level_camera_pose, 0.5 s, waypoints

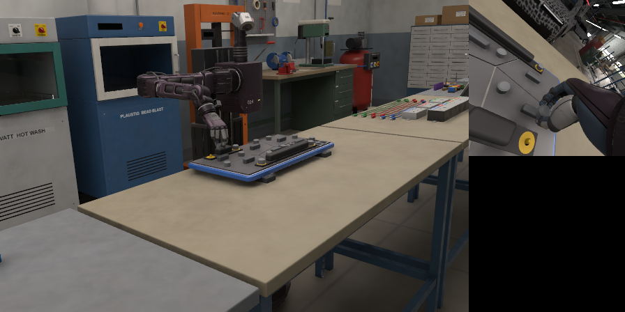R -63 370 1532, 0 100 -1, 61 0 -79, 18, tips 12 23 104, 21 52 106, 6 54 105, -8 34 52, -18 34 47. Base. Camera 468, -1 26 97, 100 3 0
R484593633500600499561500421018t500500500i500500500m500500500r500500500l500500500 B500500500

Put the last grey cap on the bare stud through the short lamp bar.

R475594639500600500562500421003t502505499i499496499m500498501 B500500501
